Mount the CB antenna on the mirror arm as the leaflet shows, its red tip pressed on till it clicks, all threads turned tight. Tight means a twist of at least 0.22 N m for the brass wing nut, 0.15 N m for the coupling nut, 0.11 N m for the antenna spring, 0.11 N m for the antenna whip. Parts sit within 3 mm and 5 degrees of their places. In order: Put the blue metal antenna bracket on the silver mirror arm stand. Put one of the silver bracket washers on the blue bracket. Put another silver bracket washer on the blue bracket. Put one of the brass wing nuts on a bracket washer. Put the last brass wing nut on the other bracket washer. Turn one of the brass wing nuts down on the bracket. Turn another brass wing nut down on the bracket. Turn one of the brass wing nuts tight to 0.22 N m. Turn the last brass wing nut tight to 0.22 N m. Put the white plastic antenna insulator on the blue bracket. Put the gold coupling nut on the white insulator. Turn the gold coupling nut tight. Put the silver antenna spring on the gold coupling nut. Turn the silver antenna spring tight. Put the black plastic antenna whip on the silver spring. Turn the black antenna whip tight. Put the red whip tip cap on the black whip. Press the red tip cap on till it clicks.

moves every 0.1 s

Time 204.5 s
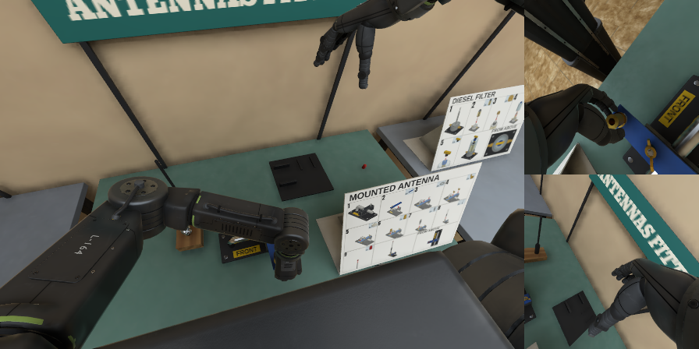C555 R536548339499600500438500578081t513490603i518589604m503590605r489590602l476588586e613527285 L512650281493591542487458590029t512482604i520440605m505440605r492466555l482467549e443588290 E486555

L504500501500425500500e491494502
L503500502500425500500e492482508
L502500503500425499500e490488505
L502499503500425499500
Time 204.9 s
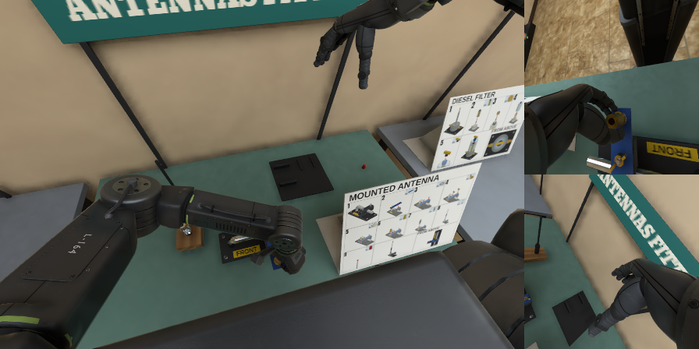C555 R536548339499600500438500578081t513490603i518589604m503590605r489590602l476588586e612527285 L512650281464590523424457549029t512482604i520440605m505440605r492466555l482467550e440585291 E486555

L501499503500425499500e488506496
L499499504500425499500e491501498
L498499504501425499500e496491504
L497500504501425499500e500484508
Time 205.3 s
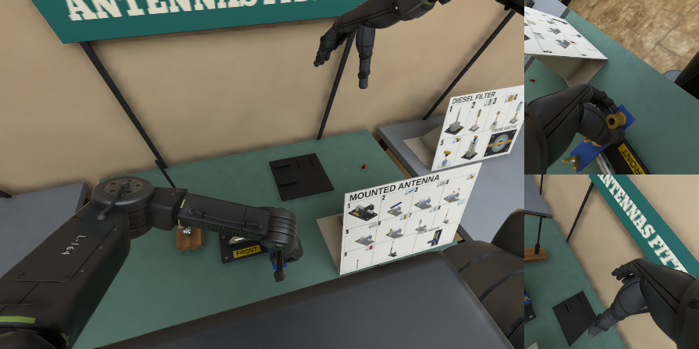C555 R536548339499600500438500578081t513490603i518589604m503590605r489590602l476588586e613527285 L513650282459591488413457475029t512482604i520440605m505440605r492466555l482467550e437586290 E486555

L497500503501425499500e506476512
L496500503500425499500e509478511
L495499502500425499500e508488506
L494499501500425500500e508497502
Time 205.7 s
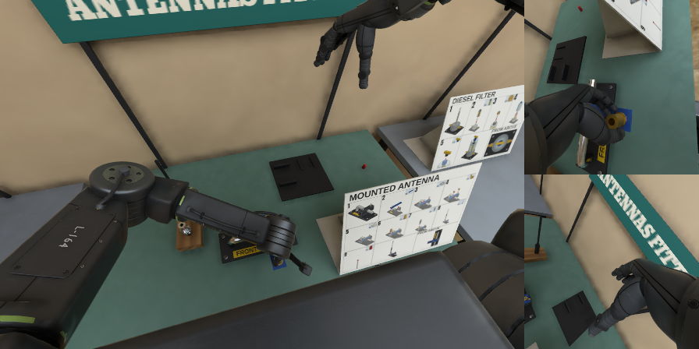C555 R536548339499600500438500578081t513490603i518589604m503590605r489590602l476588586e612527285 L512650282482591462461458418029t512482604i520440605m505440605r492466555l482467550e438579293 E486555

L494499499501425500500e514490505
L494499498501425500500e520480509
L495500497501425500500e524474511
L495499497500425500500e524476509
